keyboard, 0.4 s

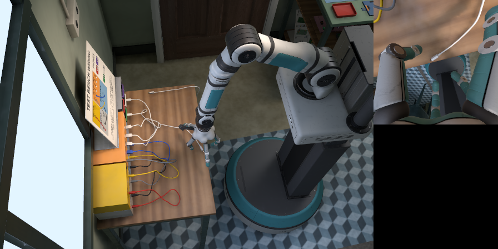R 67 1513 770, 0 100 0, 89 0 45, 82, tips 0 -57 147, 113 -36 129, 27 37 146, -27 37 146, -113 -37 129. Base. Camera 2360, 0 87 50, 100 0 0

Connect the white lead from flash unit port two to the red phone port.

> f22 x32 thumb 0 14 -5 middle -8 -10 -10 ring 8 -10 -10
